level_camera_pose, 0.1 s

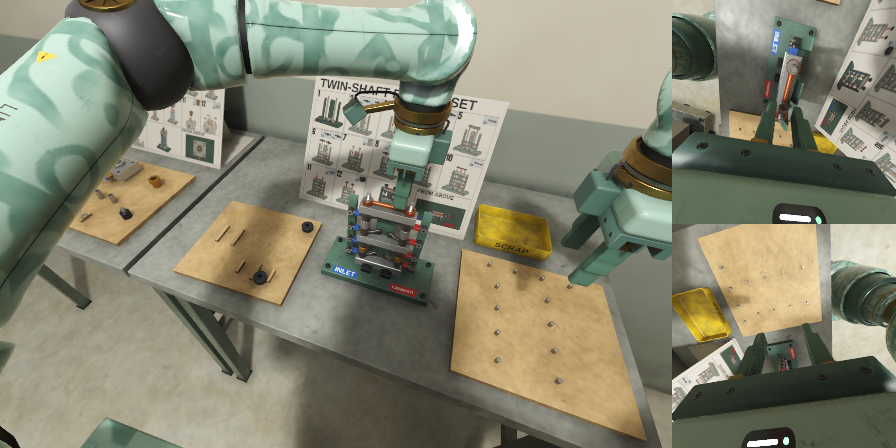R 306 296 224, 0 100 0, -35 0 -94, 50. L 105 305 353, 0 100 0, 35 0 94, 21. Base. Camera 522, 0 72 69, 100 0 0
R576574306500600500465500406050 L526576338500600500535500594021 B500500500

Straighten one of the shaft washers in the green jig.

L526577338499600500535501594021
